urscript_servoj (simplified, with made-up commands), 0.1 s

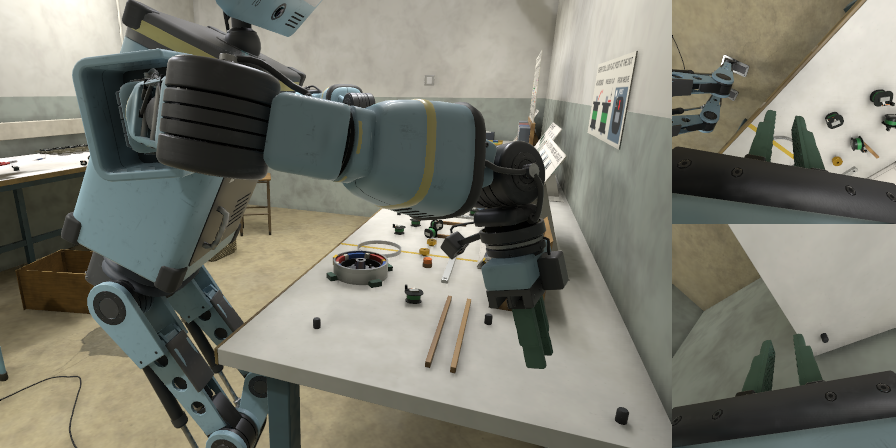R joints 121 56 -107 90 76 -69 -115, 596 -405 98, 28 -15 -95, 46 89 0, 24. L joints 110 87 -84 144 -89 90 -16, 300 340 143, -1 -1 -100, 95 30 -1, 21. Torso joints 417. Base. Camera 433 -896 385, -15 95 -28, 99 15 0
right: servoj([2.1131, 0.9800, -1.8688, 1.5673, 1.3294, -1.2087, -2.0069])
right: rq_move(201)
left: servoj([1.9283, 1.5148, -1.4716, 2.5102, -1.5557, 1.5786, -0.2745])
left: rq_move(207)
set_torso([0.417])
set_base([0.000, 0.000, 0.0000])

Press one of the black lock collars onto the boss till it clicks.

right: servoj([2.0590, 0.8423, -1.8499, 1.3740, 1.2972, -1.1690, -1.9926])
left: servoj([1.9235, 1.6984, -1.4379, 2.4798, -1.5220, 1.5854, -0.4871])
set_base([0.000, 0.000, 0.0004])
